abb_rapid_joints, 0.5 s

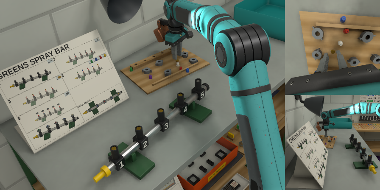R joints 15 29 75 0 76 -36, 906 -229 40, 0 0 -100, -35 94 0, 27. Base. Camera -133 447 782, 72 -33 -61, -49 -87 -10
MoveAbsJ [15.2,29.1,74.9,0.2,75.7,-35.6], vmax, fine, tool0;
g_MoveTo 26.6;
Set_base [0.0,0.0,0.0];

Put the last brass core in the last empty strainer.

MoveAbsJ [15.1,29.3,76.3,0.2,74.1,-35.6], vmax, fine, tool0;
Set_base [-0.1,0.1,0.0];
